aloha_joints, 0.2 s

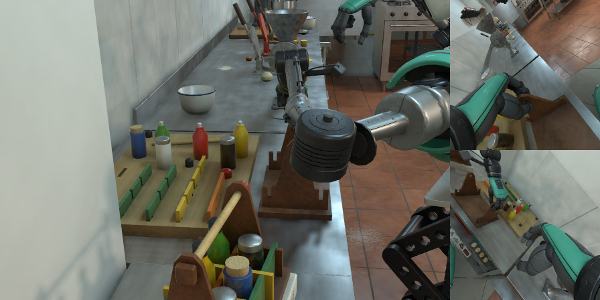R joints 99 63 -46 121 -73 87 -167, 385 -148 311, 5 5 -100, 63 77 7, 40, tips 15 19 124, 24 74 125, 6 75 125, -10 40 67, -21 39 60. L joints 83 77 -62 133 101 -58 -7, 395 131 146, 7 -10 -99, -46 88 -12, 8, tips 15 -33 124, 24 -56 125, 6 -56 125, -10 -43 56, -22 -42 51. Torso joints 230. Base. Camera -195 1192 549, 57 -74 -36, -80 -60 -3
[1.457, 1.336, -1.090, 2.319, 1.762, -1.016, -0.130, 0.08, 0.015, -0.033, 0.124, 0.024, -0.056, 0.125, 0.006, -0.056, 0.125, -0.010, -0.043, 0.056, -0.022, -0.042, 0.051, 1.725, 1.107, -0.795, 2.114, -1.277, 1.522, -2.916, 0.42, 0.015, 0.019, 0.124, 0.024, 0.074, 0.125, 0.006, 0.075, 0.125, -0.010, 0.040, 0.067, -0.021, 0.039, 0.060, 0.230, 0.000, 0.000, 0.000]

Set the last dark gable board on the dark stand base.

[1.507, 1.311, -1.042, 2.295, 1.814, -1.085, -0.106, 0.20, 0.015, -0.025, 0.124, 0.024, -0.066, 0.125, 0.006, -0.066, 0.125, -0.010, -0.043, 0.059, -0.021, -0.040, 0.053, 1.725, 1.107, -0.795, 2.114, -1.276, 1.522, -2.916, 0.42, 0.015, 0.019, 0.124, 0.024, 0.074, 0.125, 0.006, 0.075, 0.125, -0.010, 0.041, 0.066, -0.021, 0.039, 0.060, 0.230, 0.000, 0.000, 0.000]
